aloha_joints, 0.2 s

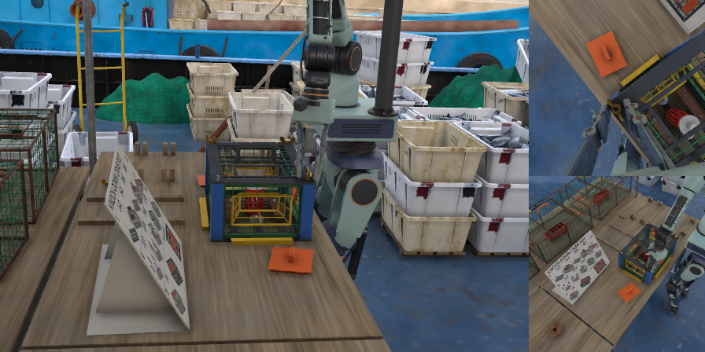R joints -51 27 23 118 -22 30 21, 192 433 189, 6 14 -99, 93 -38 0, 29. Torso joints 443. Base. Camera 508 2009 681, -12 -94 -31, -99 11 4
[-0.882, 0.477, 0.397, 2.060, -0.380, 0.519, 0.362, 0.21, 0.443, 0.000, 0.000, 0.000]

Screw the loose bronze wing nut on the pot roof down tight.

[-0.865, 0.451, 0.416, 2.055, -0.359, 0.549, 0.344, 0.21, 0.443, 0.000, 0.000, 0.000]
